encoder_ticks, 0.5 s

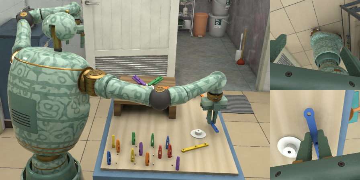R joints 108 92 -87 68 -130 115 -103, 389 -701 56, 1 -1 -100, 65 -76 1, 13. L joints 144 42 -112 89 164 -124 86, 528 258 217, -10 0 -99, 0 -100 0, 110. Torso joints 184. Base. Camera -907 -1097 864, 76 48 -44, 54 -84 1
3274,3094,1060,2818,566,3359,871,13,3687,2530,769,3063,3916,639,3029,110,184,0,0,2048

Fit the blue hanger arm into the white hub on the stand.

3318,3126,1173,3150,440,3632,925,0,3690,2530,769,3062,3918,638,3030,110,183,0,0,2048
